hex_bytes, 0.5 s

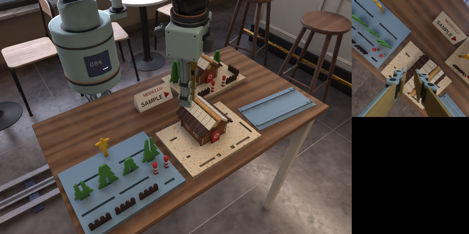R 30 518 613, 1 100 1, 34 -1 94, 22. Base. Camera 723, -1 70 71, 100 1 0

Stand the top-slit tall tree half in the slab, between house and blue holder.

94A6198B480581935DDF7800800800
